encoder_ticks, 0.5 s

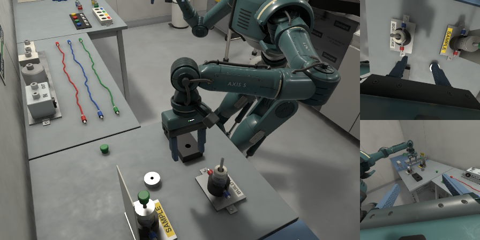R joints 32 24 -1 121 -80 83 -30, 402 -93 307, 11 98 -17, 99 -10 4, 110. L joints 67 85 -62 90 79 -100 -67, 383 566 140, -6 15 -99, 94 33 0, 62. Torso joints 399. Base. Camera 453 1041 650, -8 -76 -65, -100 8 2
2418,2323,2037,3419,1142,2991,1711,110,2816,3013,1346,3069,2949,914,1281,62,399,0,0,2048

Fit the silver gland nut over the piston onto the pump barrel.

2417,2323,2037,3419,1142,2991,1710,110,2825,2865,1316,2864,2968,968,1768,62,399,0,0,2048
